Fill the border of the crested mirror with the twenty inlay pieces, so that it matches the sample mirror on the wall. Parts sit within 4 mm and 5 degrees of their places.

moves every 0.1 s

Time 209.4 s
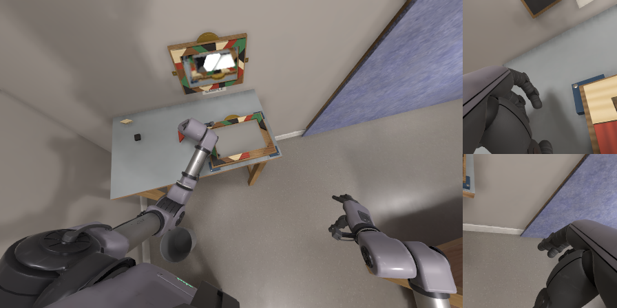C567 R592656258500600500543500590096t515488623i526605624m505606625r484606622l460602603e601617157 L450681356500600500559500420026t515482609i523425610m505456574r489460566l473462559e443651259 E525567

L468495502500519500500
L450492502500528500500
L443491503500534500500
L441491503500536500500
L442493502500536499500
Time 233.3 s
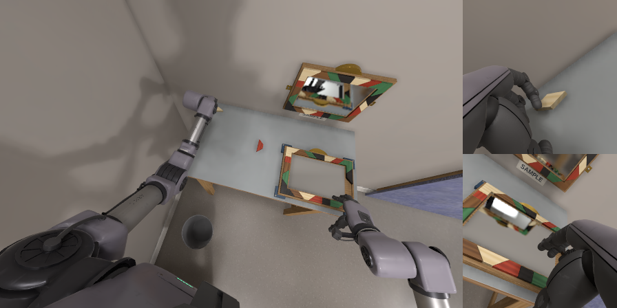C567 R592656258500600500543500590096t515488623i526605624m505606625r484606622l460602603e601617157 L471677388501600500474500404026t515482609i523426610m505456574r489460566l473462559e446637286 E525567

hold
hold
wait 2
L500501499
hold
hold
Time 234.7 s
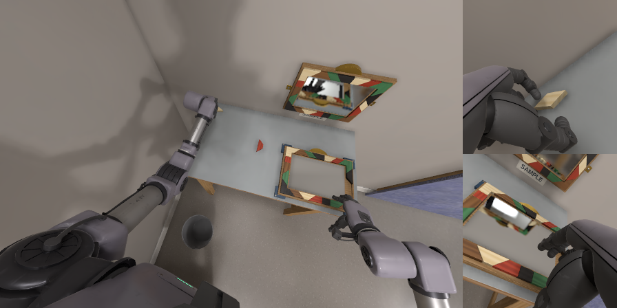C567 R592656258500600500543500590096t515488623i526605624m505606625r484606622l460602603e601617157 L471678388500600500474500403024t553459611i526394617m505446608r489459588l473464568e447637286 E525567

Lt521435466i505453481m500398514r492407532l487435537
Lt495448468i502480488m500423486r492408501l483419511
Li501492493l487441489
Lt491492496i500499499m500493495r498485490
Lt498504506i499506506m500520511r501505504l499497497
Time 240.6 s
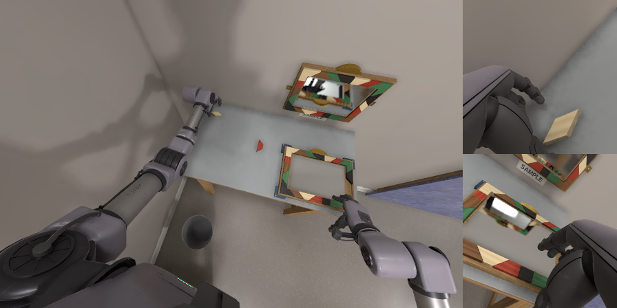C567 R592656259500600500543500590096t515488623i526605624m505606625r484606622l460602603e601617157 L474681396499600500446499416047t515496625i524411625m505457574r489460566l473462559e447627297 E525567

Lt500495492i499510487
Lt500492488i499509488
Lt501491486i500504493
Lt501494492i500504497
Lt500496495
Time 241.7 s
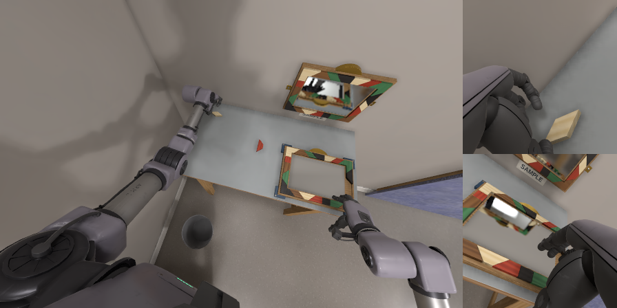C567 R592656258500600500543500590096t515488623i526605624m505606625r484606622l460602603e601617157 L474681396500600500446500416024t516481609i523428609m505456574r489460566l473462560e448627297 E525567

L507514497500501499500t500495500i500505500
L508518496t500495500i500505500
L505518497i500505500
L502514500t500498500i500505500
L500511500t500498500i500505500
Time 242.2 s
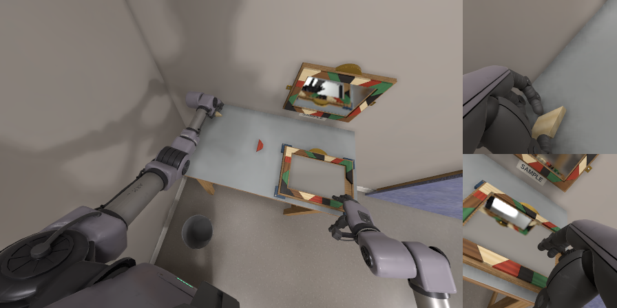C567 R592656258500600500543500590096t515488623i526605624m505606625r484606622l460602603e601617157 L477689395500600500446500416015t516476609i523435610m505457574r489460566l473462560e450626297 E525567

L500506500t500497500i500505500
L500504500t500499499i500502499
L500503499t500496499i500504498m500500498r500500498l500500498
L500502499t501495498m500500497r500500497
Lt501493498i500507497m500500497l500500497
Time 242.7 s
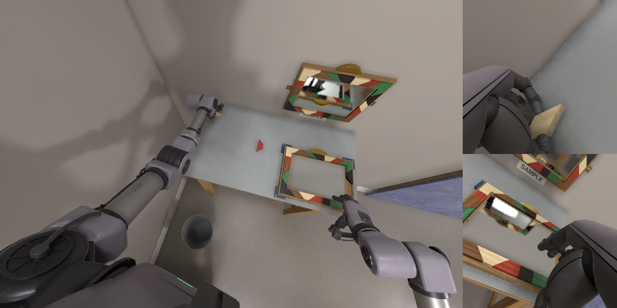C567 R592657258500600500543500590096t515488623i526605624m505606625r484606622l460602603e601617157 L477691395500600500446500416013t515475608i522437609m505456572r489460565l473462558e450625298 E525567

Lt501493498m500500497r500500497
Lt501493498i500508497m500500497r500500497l500500498
L500497499t501492498i499509497m500500497l500500498
L500490499i499510496m500500497r500500497l500500498
L502481494500502500500t501491497m500500497l500500498
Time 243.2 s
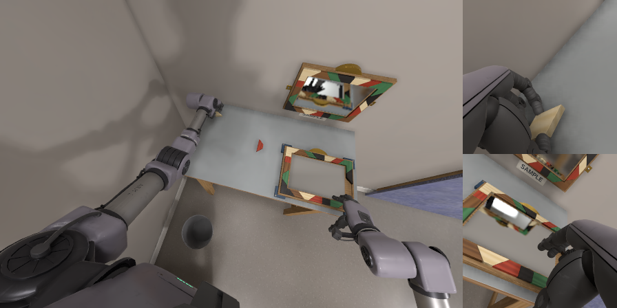C567 R592656258500600500543500590096t515488623i526605624m505606625r484606622l460602603e601617157 L477689394500600500446500416012t515474609i522437610m505456568r489460560l473462555e450626297 E525567

L506474484500507500500t501490496i499511494m500500497r500499498l500499498
L512475467500513500500
L518481451500520500500t502489496i499512494m500499498r500499498l500499498
L521489442499524500500
L522496440499525500500
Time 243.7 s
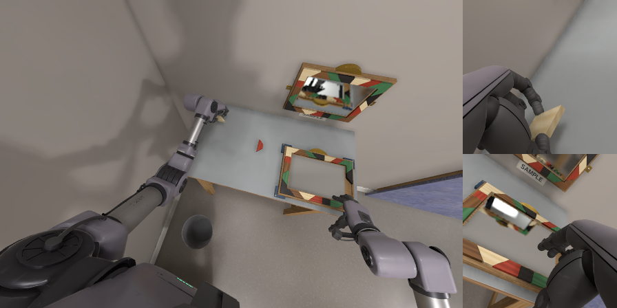C567 R592656258500600500543500590096t515488623i526605624m505606625r484606622l460602603e601617157 L483679379500600501429501430013t515474608i522437610m505456564r488459558l473461553e446639283 E525567

L522501442499525499500i499512493m500499499r500499499l500499499
L522505441499525499500
L520507446498522500500
L517508455498519500500
L510505473499512500500
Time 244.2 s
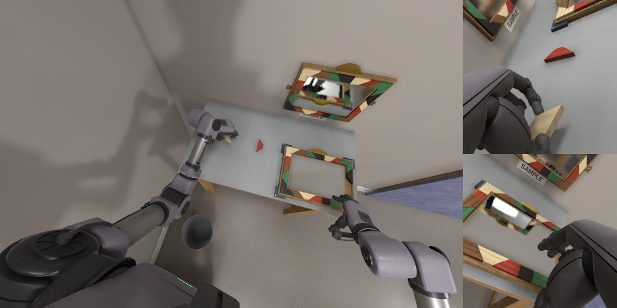C567 R592656258500600500543500590096t515488623i526605624m505606625r484606622l460602603e601617157 L494681347500600500405500468013t515474608i522437610m505455563r488458556l472460551e448648267 E525567

L504502489
L501501497
L501500500499501499500
hold
hold
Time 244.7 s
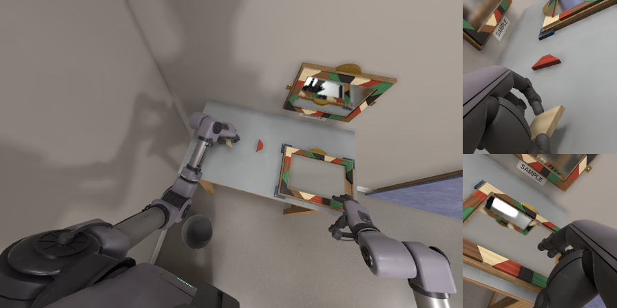C567 R592656258500600500543500590096t515488623i526605624m505606625r484606622l460602603e601617157 L495681344501600500404500473013t515474608i522437610m505455563r488457556l472460551e448648265 E525567

hold
B501497498
B502490495
B504481491
B506471486
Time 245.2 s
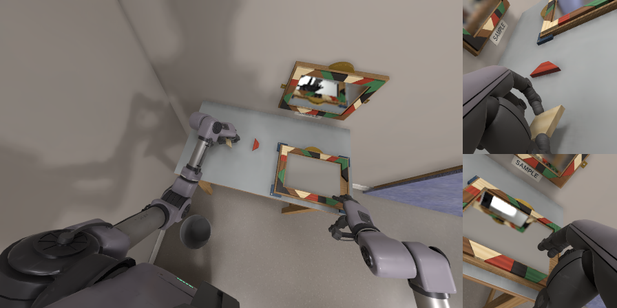C567 R592657258500600500543500590096t515488623i526605624m505606625r484606622l460602603e599617158 L495681344501600499404500473013t515474608i522437610m505455563r488458556l472460551e446648266 E525567

B508461481
B509453477
B510446473
B511441471
B512436468
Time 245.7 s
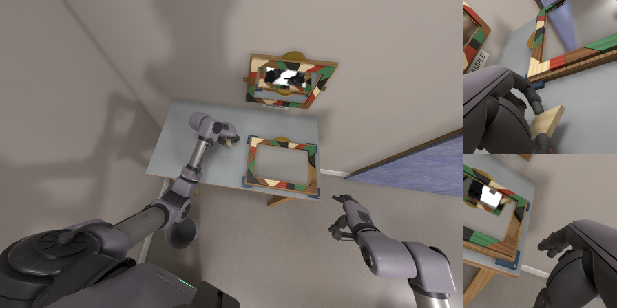C567 R592657258500600500543500590096t515488623i526605624m505606625r484606622l460602603e601617157 L495681344501600499404500473013t515474608i522437610m505455563r488458556l472460551e448648265 E525567

B513433467
B513432467
B513432467
B512433467
Lt503489496i499513493m500500499r500499499l500499499 B512437468
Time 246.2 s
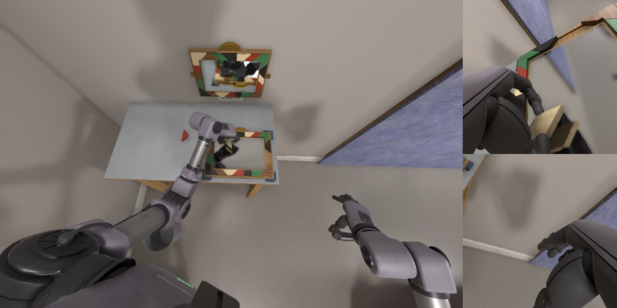C567 R592656258500600500543500590096t515488623i526605624m505606625r484606622l460602603e600617157 L495681344501600499404500473013t515474608i522437610m505455563r488457556l472460551e448648265 E525567

B511440470
B510447474
B509452476
B508460480
B507470485
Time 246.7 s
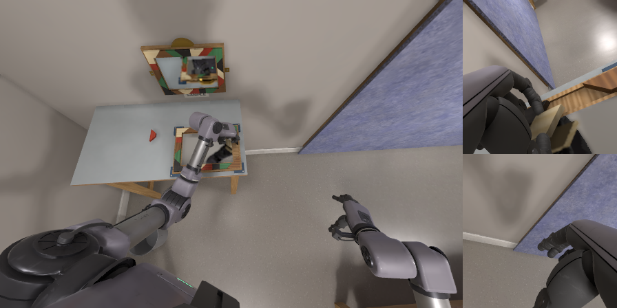C567 R592656258500600500543500590096t515488623i526605624m505606625r484606622l460602603e599617158 L495681344501600499404500473013t516474609i522437610m505455562r488457556l472459550e446648266 E525567

B505479490
L497500501 B503489494
hold
hold
hold
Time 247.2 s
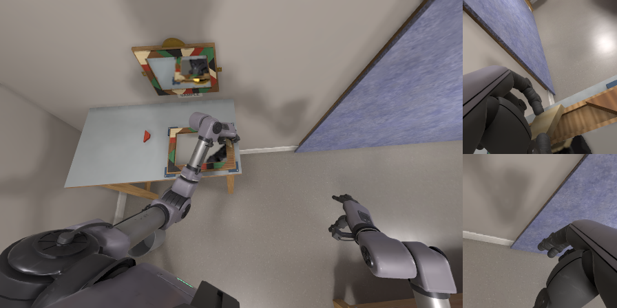C567 R592657258500600500543500590096t515488623i526605624m505606625r484606622l460602603e601617157 L495681344500600499404500473013t516474609i522437610m505455562r488457556l472459550e448648265 E525567

hold
hold
hold
hold
L502504499500501504500
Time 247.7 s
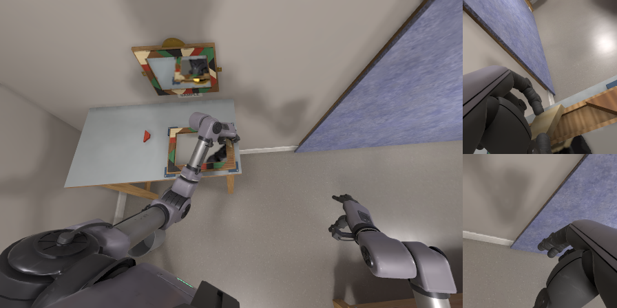C567 R592656258500600500543500590096t515488623i526605624m505606625r484606622l460602603e601617157 L495681344500600499404500473013t516474609i522437610m505455562r488457556l472459550e448648265 E525567

L504509499500501508500
L505510499500501508500
L502509500500500506500
L500508500
L500507500
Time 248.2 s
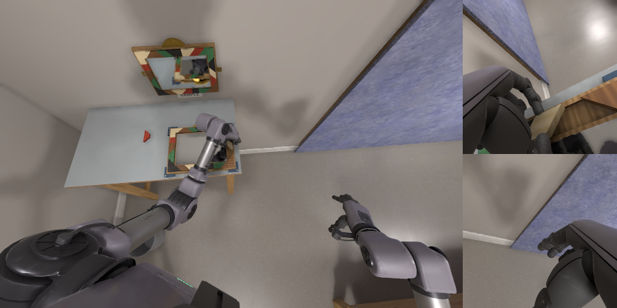C567 R592656258500600500543500590096t515488623i526605624m505606625r484606622l460602603e601617157 L496686344490599499404490474013t516474609i522437610m505455562r488457556l472459550e454647265 E525567

L502505500
L504502501
hold
L502500500500500499500
hold
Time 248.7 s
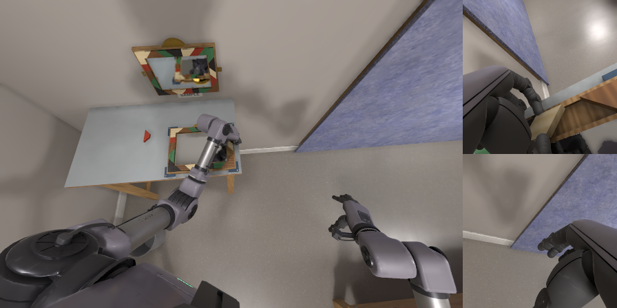C567 R592657258500600500543500590096t515488623i526605624m505606625r484606622l460602603e601617157 L497687344490600499404491474013t516474609i522438610m505455562r488457556l472459550e455647265 E525567

hold
L500501500500500494500t502491497i499510495
L499502500501500490500t501497499i500503498
L499502500501500492500t500501500i500499500
hold
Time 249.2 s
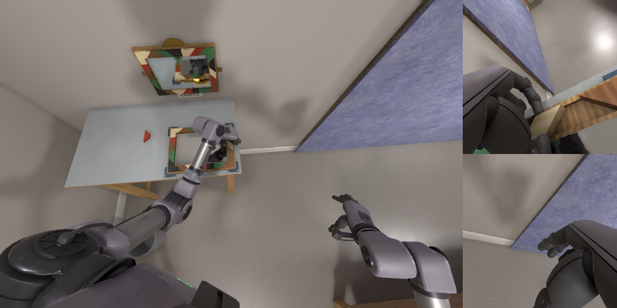C567 R592657258500600500543500590096t515488623i526605624m505606625r484606622l460602603e601617157 L496688344500600500403500474015t516475609i522437610m505455562r488457556l472459550e450648264 E525567

L501500500i500499500
Lt500501500i500499500
L500496500t500503500i500497500
L500491500t500507501i501492500m500501503r500501503l500501502
L500485504t500509500i501490500m500501506r500501505l500501504
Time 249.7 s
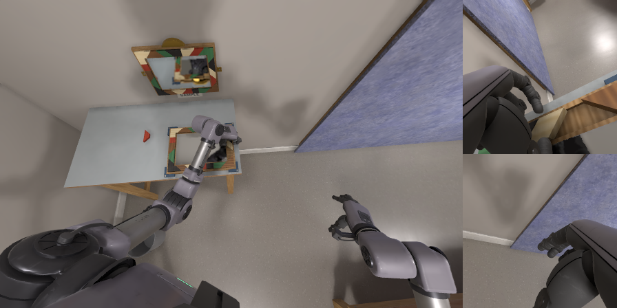C567 R592656258500600500543500590096t515488623i526605624m505606625r484606622l460602603e601617157 L497685344500600500403500474023t515481609i523431610m505455564r488457557l472460551e449648265 E525567

L499484507t500505500r500501505l500501504
L499489506t500500499m500500506r500501505l500501505
L500496502m500500506r500501505l500501504
Lm500501505r500502504l500501504
Lt500499500r500501503l500501503
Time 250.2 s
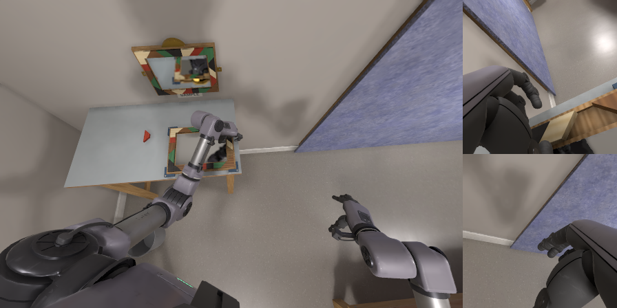C567 R592656258500600500543500590096t515488623i526605624m505606625r484606622l460602603e601617157 L496681346500600500403500474027t515483608i523425610m505456573r489459564l473461558e450647267 E525567

L498500501t500499500
L484498502m500500501
L467496504
L450494507
L440493509
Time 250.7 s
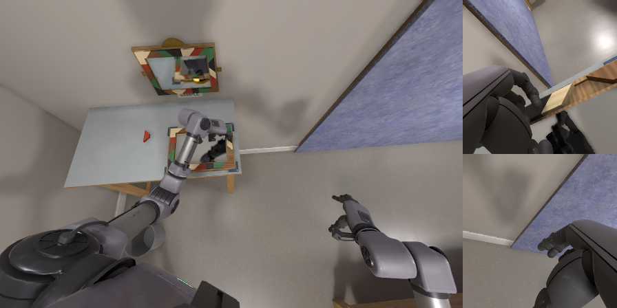C567 R592656258500600500543500590096t515488623i526605624m505606625r484606622l460602603e601617157 L481679348500600501403500474026t515482608i523425610m505457574r489459566l473462560e438648269 E525567

L435493509
L436494509
L436495509
L436496509
L436499509
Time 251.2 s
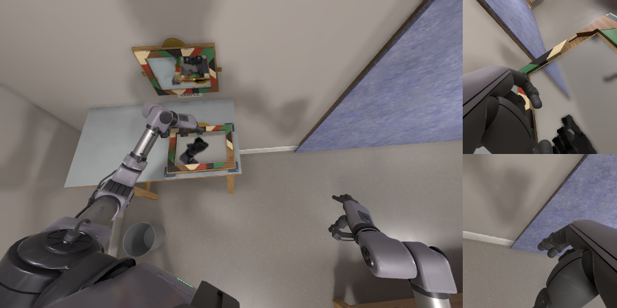C567 R592656258500600500543500590096t515488623i526605624m505606625r484606622l460602603e601617157 L447676353500600500403500474026t515482608i523425610m505457574r489459566l473462560e401638273 E525567

L436501509
L436502509
L435502509
L436504509
L436506509
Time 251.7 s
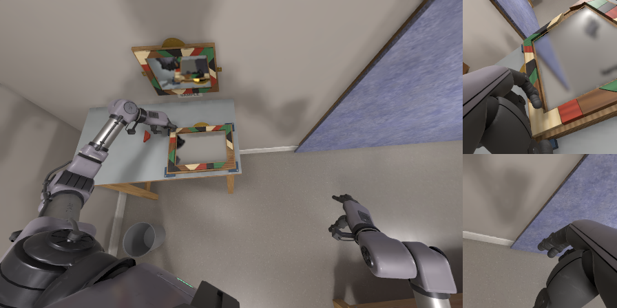C567 R592656258500600500543500590096t515488623i526605624m505606625r484606622l460602603e601617157 L412678358500600500403500474026t515482608i523425610m505457574r489459566l473462560e378621275 E525567

L435508509
L439507509
L447507508
L459506506
L478504502
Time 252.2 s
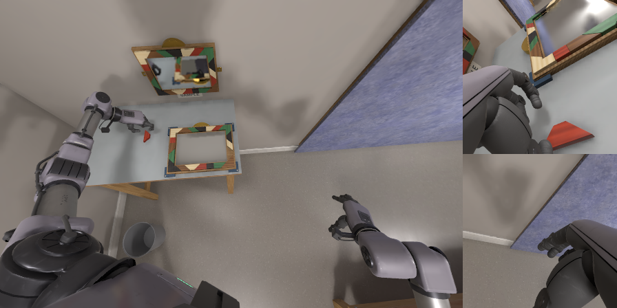C567 R592657258500600500543500590096t515488623i526605624m505606625r484606622l460602603e601617157 L385681362501600501403501474026t515482608i523425610m505457574r489459566l473462560e378614283 E525567

hold
hold
hold
L503508496t500498500i500502500
L504516492t500494500i499505500
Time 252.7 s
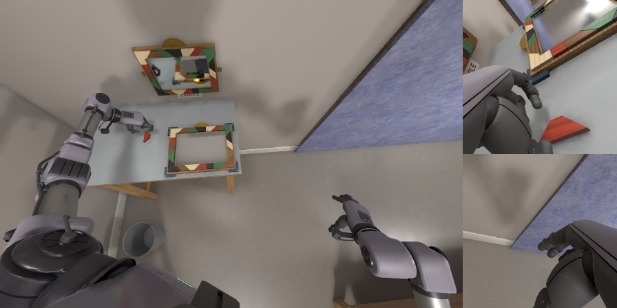C567 R592657258500600500543500590096t515488623i526605624m505606625r484606622l460602603e601617157 L385684361500600500403500474025t515481608i523426610m505457574r489459566l473462560e379614283 E525567

L504520492499500500500
L502517497i499505500
L501512500i499505500
L500509500t500499500i500505500
L500506499t500499500i500506500
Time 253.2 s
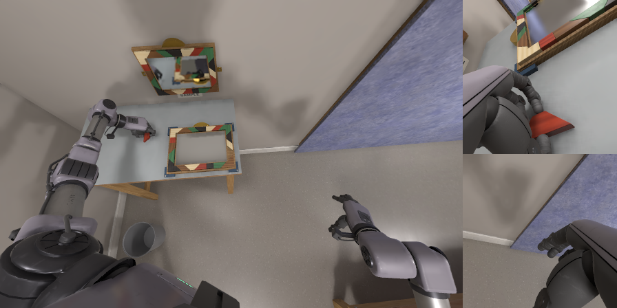C567 R592656258500600500543500590096t515488623i526605624m505606625r484606622l460602603e601617157 L386691360500600500403500474016t516476608i523434610m505457574r489459566l473462560e382617283 E525567

L500503500t500498500i500506500
Lt500501500i500501499
Lt501496498i500504497m500500498r500500499l500500499
Lt501491497i499507495m500500497r500500497l500500497
Lt501488496i499510495m500500497
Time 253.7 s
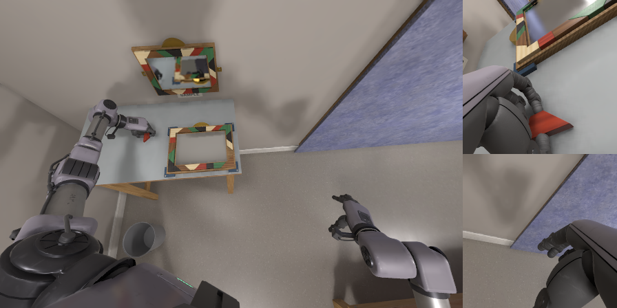C567 R592657258500600500543500590096t515488623i526605624m505606625r484606622l460602603e601617157 L386691360500600500403500474013t516475608i522437609m505456573r489459565l473462558e383617284 E525567

Lt501490497m500500497r500500497
Lt501489497i499512495m500500497r500500497l500500498
Lm500500497l500500498
L499499499m500500497r500500497l500500498
Lm500500497l500500498
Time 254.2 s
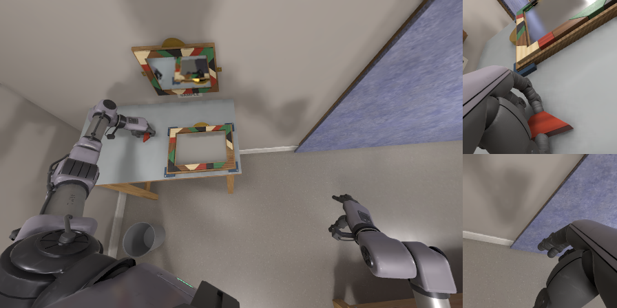C567 R592656258500600500543500590096t515488623i526605624m505606625r484606622l460602603e601617157 L385691359500600500403500474012t515474608i522437610m505456568r489459560l473462555e382617283 E525567

L499500500m500500497r500499497l500499498
hold
Lm500500497r500499498l500499498
L500497500
L500490500t502489496m500499498r500499499l500499498
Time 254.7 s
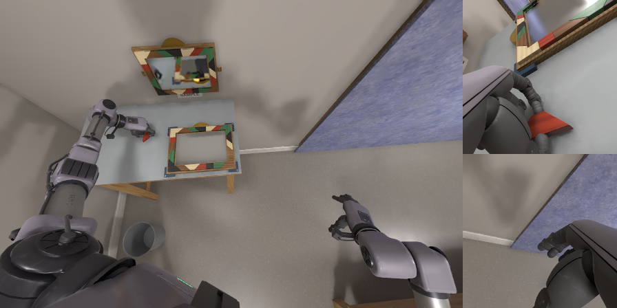C567 R592656258500600500543500590096t515488623i526605624m505606625r484606622l460602603e601617157 L385690359500600500403500474012t515474608i522437610m505456563r488458557l473461552e382617283 E525567

L506482499
L517476496
L534476492
L552481487500499500500
L564487484
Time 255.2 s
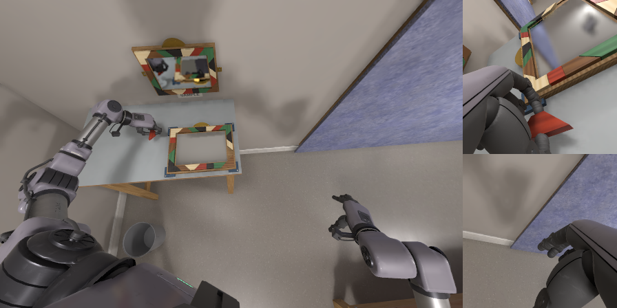C567 R592657258500600500543500590096t515488623i526605624m505606625r484606622l460602603e601617157 L399680356499600500404499473013t515474608i522437610m505455563r488457556l472460551e372613274 E525567

L567491484
L567493485
L567495485500499499500
L564497485
L566499484
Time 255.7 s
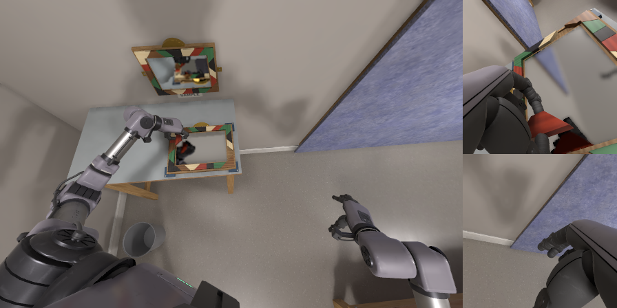C567 R592657258500600500543500590096t515488623i526605624m505606625r484606622l460602603e601617157 L437676347500600500404500472013t515474608i522437610m505455563r488457556l472460551e381627268 E525567

L564500485
L566502485500499499500
L565504486
L564505485
L566506485
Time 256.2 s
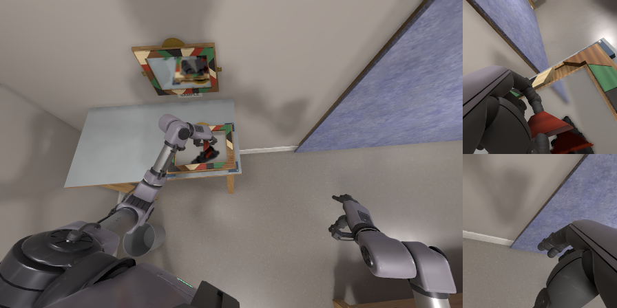C567 R592657258500600500543500590096t515488623i526605624m505606625r484606622l460602603e601617157 L471678339501600500404501471013t515474608i522437610m505455563r488457556l472460551e416648262 E525567

L567507484500499501500
L560507486
L548506488
L532504492
L515502496
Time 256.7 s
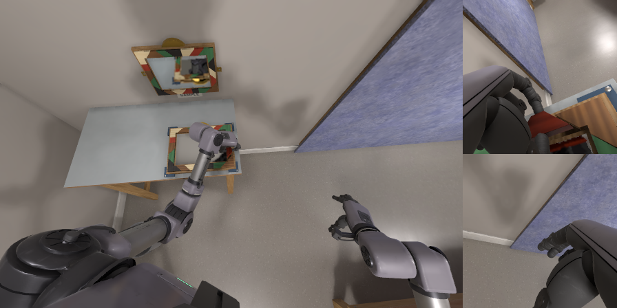C567 R592656258500600500543500590096t515488623i526605624m505606625r484606622l460602603e600617157 L496681333500600499405500470013t515474608i522437610m505455563r488457556l472460551e450651254 E525567

hold
hold
Lt503489496
L500503500500500501500
L500507500500501504500
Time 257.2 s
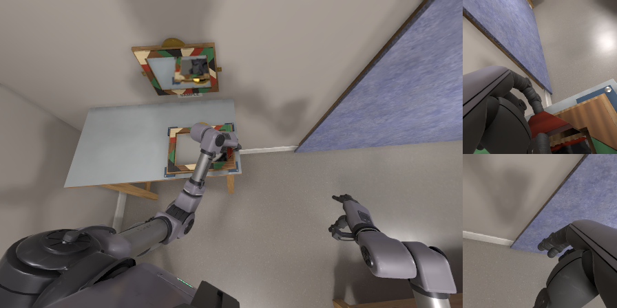C567 R592657258500600500543500590096t515488623i526605624m505606625r484606622l460602603e601617157 L496682333498600500404498470013t515474608i522437610m505455563r488457556l472460551e452651253 E525567

L500510500500501505500
L501509500500500505500
L500508500500500504500
L500507500
L501506501
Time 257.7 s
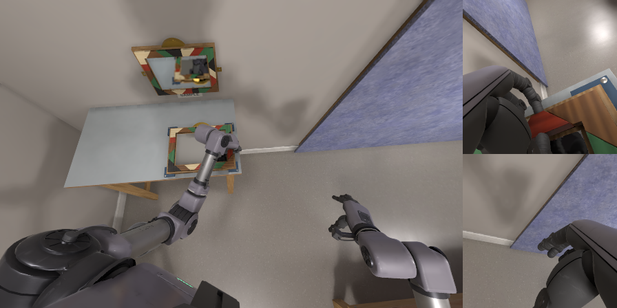C567 R592656258500600500543500590096t515488623i526605624m505606625r484606622l460602603e601617157 L496687333492600499405492471013t516474608i522437610m505455563r488457556l472460551e455651253 E525567

L502504500
L503501500
hold
hold
hold
L499502500501500494500t501494498i499506497
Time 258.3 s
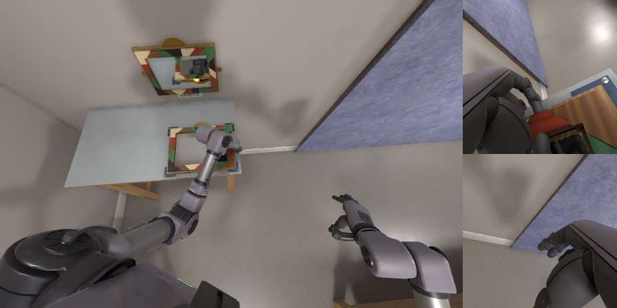C567 R592657258500600500543500590096t515488623i526605624m505606625r484606622l460602603e601617157 L497687333492600499405492471013t515474608i522437610m505455563r488457556l472460551e455650253 E525567

L498502499501500489500t501500500i500501500
Lt500501500i500499500
L499501500500499497500i500499500
Lt500501500i500499500
L500499500t500502500i500499500
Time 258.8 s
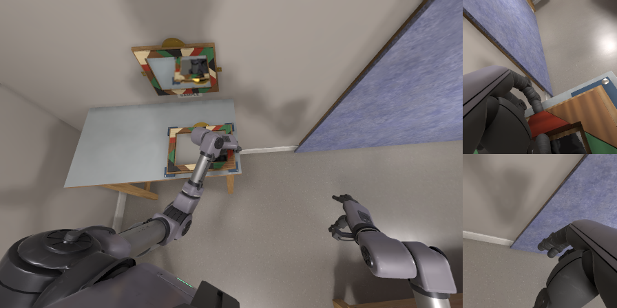C567 R592656258500600500543500590096t515488623i526605624m505606625r484606622l460602603e601617157 L497688333502600500404502471015t515475608i522435610m505455563r488457556l472460551e449652252 E525567

L500496500t500506500i501495500m500500501
L500491501t500509500i501489499m500501505r500502504l500501504
L500486504500500501500t500507501i501491500m500500506r500502506l501502505
L499484507500500502500t500502500m500500506r500502507l500502507
L500488506500500502500t500499500i500499500m500500506r500501506
